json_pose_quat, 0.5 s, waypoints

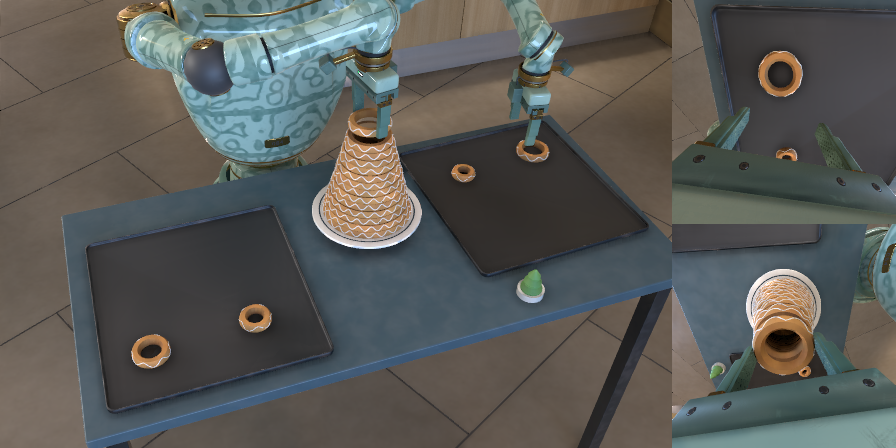R 426 119 266, 0 0 -100, -99 -17 0, 77. L 337 527 96, 0 -1 -100, 99 -17 0, 92. Base. Camera 1516 -326 1084, -69 24 -68, 32 95 0
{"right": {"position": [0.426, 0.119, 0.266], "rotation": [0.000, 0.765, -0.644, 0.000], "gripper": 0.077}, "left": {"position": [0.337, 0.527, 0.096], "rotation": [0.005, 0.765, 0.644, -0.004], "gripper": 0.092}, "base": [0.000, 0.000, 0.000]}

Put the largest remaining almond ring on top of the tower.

{"right": {"position": [0.427, 0.119, 0.266], "rotation": [0.001, 0.762, -0.647, -0.001], "gripper": 0.071}, "left": {"position": [0.327, 0.572, 0.048], "rotation": [0.001, 0.764, 0.645, -0.003]}}
